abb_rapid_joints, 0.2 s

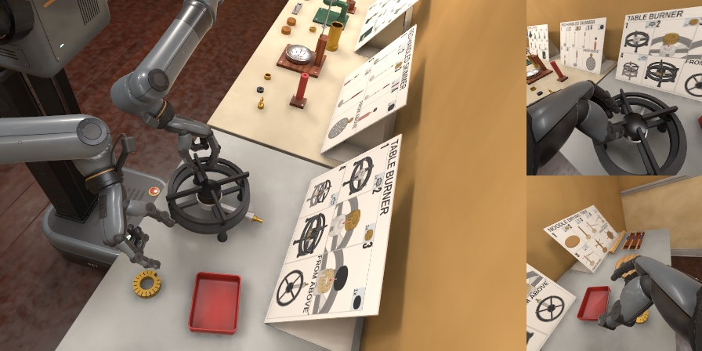R joints -14 95 0 132 -151 74 -18, 483 -397 951, 75 9 -66, 2 -99 -11, 46, tips 17 3 124, 27 88 125, 6 44 75, -13 40 67. L joints 85 12 -81 90 -139 94 -31, 484 -164 912, 32 -35 -88, -72 -69 2, 24, tips 17 -27 123, 25 -67 125, 6 -67 125, -13 -40 67. Torso joints 645. Camera 675 -657 1571, -5 61 -79, 96 24 12
T_ROB_R: MoveAbsJ [-13.7,94.8,0.0,131.7,-150.6,74.0,-17.5], vmax, fine, tool0;
T_ROB_R: g_MoveTo 46.2;
T_ROB_R: Set_thumb [17.1,3.5,123.7];
T_ROB_R: Set_index [27.4,88.5,124.9];
T_ROB_R: Set_middle [5.6,43.9,74.8];
T_ROB_R: Set_ring [-13.1,39.7,66.8];
T_ROB_L: MoveAbsJ [84.8,12.3,-81.4,90.0,-139.4,94.4,-31.1], vmax, fine, tool0;
T_ROB_L: g_MoveTo 23.9;
T_ROB_L: Set_thumb [16.7,-26.7,123.3];
T_ROB_L: Set_index [25.3,-67.1,124.5];
T_ROB_L: Set_middle [5.6,-67.2,124.6];
T_ROB_L: Set_ring [-13.1,-40.3,67.0];
Set_torso [645.1];

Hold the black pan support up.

T_ROB_R: g_MoveTo 46.3;
T_ROB_R: Set_thumb [17.0,3.5,123.6];
T_ROB_R: Set_index [27.5,89.1,125.5];
T_ROB_R: Set_middle [5.6,43.9,74.7];
T_ROB_R: Set_ring [-12.9,39.7,66.7];
T_ROB_L: MoveAbsJ [83.3,11.3,-83.6,88.7,-140.9,92.8,-30.0], vmax, fine, tool0;
T_ROB_L: g_MoveTo 24.3;
T_ROB_L: Set_thumb [16.3,-26.6,123.1];
T_ROB_L: Set_index [25.1,-66.6,124.9];
T_ROB_L: Set_middle [5.6,-67.4,124.7];
T_ROB_L: Set_ring [-13.1,-40.3,67.1];
